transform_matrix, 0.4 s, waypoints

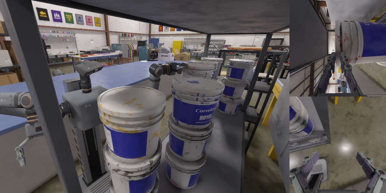R 386 -331 1134, 43 -16 -89, -11 -99 12, 106. L 499 476 1404, 26 97 0, 0 0 -100, 12. Camera 922 -334 1557, -64 66 -39, 72 70 1
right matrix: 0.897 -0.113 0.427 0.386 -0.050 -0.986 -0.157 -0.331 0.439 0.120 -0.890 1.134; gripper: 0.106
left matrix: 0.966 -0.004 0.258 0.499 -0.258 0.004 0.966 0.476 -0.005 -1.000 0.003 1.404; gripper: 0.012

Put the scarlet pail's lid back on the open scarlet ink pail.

right matrix: 0.897 -0.113 0.428 0.385 -0.049 -0.986 -0.157 -0.332 0.440 0.120 -0.890 1.134
left matrix: 0.965 -0.002 0.262 0.498 -0.262 0.006 0.965 0.475 -0.003 -1.000 0.006 1.397; gripper: 0.000
